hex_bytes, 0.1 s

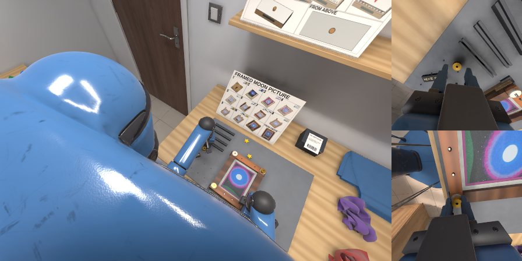R 226 789 54, 0 100 0, 55 0 84, 22. L 51 804 377, 0 100 0, 100 0 -6, 42. Base. Camera 862, 0 86 51, 100 0 0

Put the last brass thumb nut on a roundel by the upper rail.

800800800800800800D037FB80F8607FF8027D98E3800800800
